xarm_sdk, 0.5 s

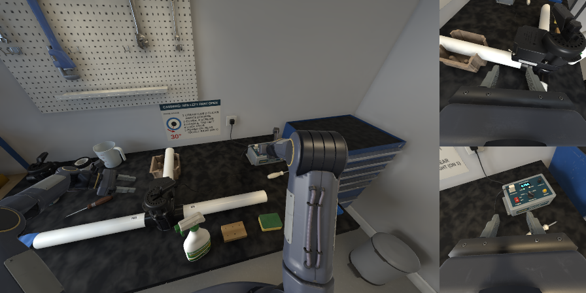R 645 -415 218, 74 -20 -64, -26 -97 -1, 59. L 594 270 177, 14 -81 -57, -98 -17 0, 59. Base. Camera 58 -19 744, 78 -18 -61, -23 -97 0
right.set_servo_cartesian([644.7, -415.0, 217.6, -179.5, -50.1, -15.5])
right.set_gripper_position(459)
left.set_servo_cartesian([594.2, 270.2, 176.6, 179.9, -55.4, -79.8])
left.set_gripper_position(457)
base.move(0.0, 0.0, 0.0)

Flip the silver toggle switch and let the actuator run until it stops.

right.set_servo_cartesian([644.7, -414.9, 217.6, -179.5, -50.1, -15.5])
left.set_servo_cartesian([563.3, 318.6, 213.0, 179.6, -55.4, -79.9])
left.set_gripper_position(467)
base.move(0.0, -0.1, 0.0)
